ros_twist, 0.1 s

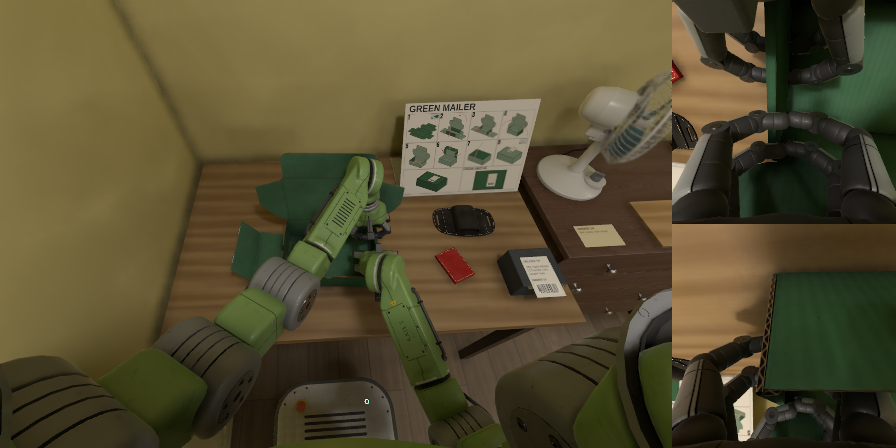R 474 -137 36, 55 -6 -83, 7 100 -3, 12, tips 18 -16 130, 18 13 130, -18 15 129, -18 -16 131. L 537 -133 75, 1 -16 -99, 6 98 -16, 0, tips 18 10 130, 18 -2 125, -18 -5 126, -18 8 130. Base. Camera 93 -3 808, 55 -3 -83, -6 -100 0

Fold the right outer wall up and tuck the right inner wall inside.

right_twist: {linear: {x: 0.010, y: -0.004, z: -0.007}, angular: {x: 0.00, y: 0.00, z: 0.00}}
right_gripper: {position: 0.017}
right_thumb: {thumb_x: 0.000, thumb_y: -0.014, thumb_z: 0.000}
right_index: {index_x: 0.000, index_y: 0.028, index_z: 0.002}
right_middle: {middle_x: 0.000, middle_y: 0.019, middle_z: 0.001}
right_ring: {ring_x: 0.000, ring_y: -0.024, ring_z: -0.001}
left_twist: {linear: {x: 0.008, y: -0.014, z: 0.173}, angular: {x: 0.00, y: 0.00, z: 0.00}}
left_gripper: {position: 0.011}
left_thumb: {thumb_x: 0.000, thumb_y: 0.090, thumb_z: 0.010}
left_index: {index_x: 0.000, index_y: -0.110, index_z: 0.020}
left_middle: {middle_x: 0.000, middle_y: -0.110, middle_z: 0.020}
left_ring: {ring_x: 0.000, ring_y: 0.110, ring_z: 0.020}
cmd_vel: {linear: {x: 0.000, y: 0.000}, angular: {z: 0.00}}
